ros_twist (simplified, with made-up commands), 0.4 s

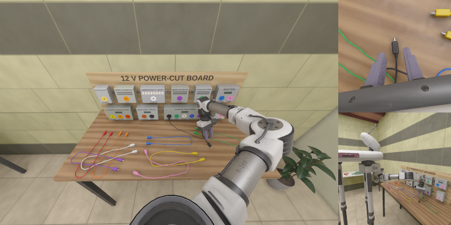R 706 -220 867, -40 -27 -87, -56 83 0, 30. Base. Camera 255 5 1442, 76 4 -65, 6 -100 0

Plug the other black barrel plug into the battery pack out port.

twist: {linear: {x: -0.033, y: -0.022, z: -0.100}, angular: {x: 0.00, y: 0.01, z: 0.06}}
gripper: {position: 0.030}
cmd_vel: {linear: {x: 0.000, y: 0.000}, angular: {z: 0.000}}
